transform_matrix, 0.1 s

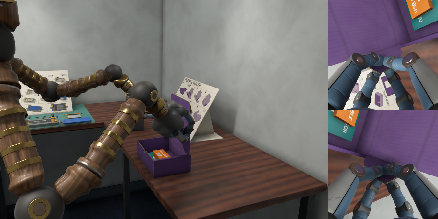R 667 -353 172, 74 21 -64, 63 -56 54, 1, tips 0 -10 177, 11 -1 178, -1 10 177, -12 1 178. L 736 -93 171, 53 -55 -65, -83 -16 -54, 1, tips 0 11 176, 11 2 177, 0 -10 178, -11 -1 178. Base. Camera -3 -1166 538, 56 79 -25, 82 -58 1
right matrix: 0.246 0.630 0.736 0.667 0.804 -0.557 0.208 -0.353 0.541 0.541 -0.644 0.172; gripper: 0.001; thumb: 0.000 -0.010 0.177; index: 0.011 -0.001 0.178; middle: -0.001 0.010 0.177; ring: -0.012 0.001 0.178
left matrix: -0.192 -0.827 0.529 0.736 -0.819 -0.162 -0.550 -0.093 0.540 -0.539 -0.646 0.171; gripper: 0.001; thumb: 0.000 0.011 0.176; index: 0.011 0.002 0.177; middle: 0.000 -0.010 0.178; ring: -0.011 -0.001 0.178
base: 0.000 0.000 0.000

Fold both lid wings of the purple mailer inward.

right matrix: 0.373 0.533 0.760 0.665 0.753 -0.652 0.088 -0.344 0.542 0.539 -0.644 0.172; gripper: 0.000; thumb: 0.000 0.013 0.160; index: -0.027 0.001 0.148; middle: 0.000 -0.025 0.149; ring: 0.023 -0.003 0.150
left matrix: -0.056 -0.791 0.610 0.730 -0.840 -0.293 -0.457 -0.099 0.540 -0.538 -0.648 0.171; gripper: 0.000; thumb: 0.000 -0.011 0.161; index: -0.024 -0.003 0.149; middle: 0.000 0.025 0.149; ring: 0.025 0.002 0.149
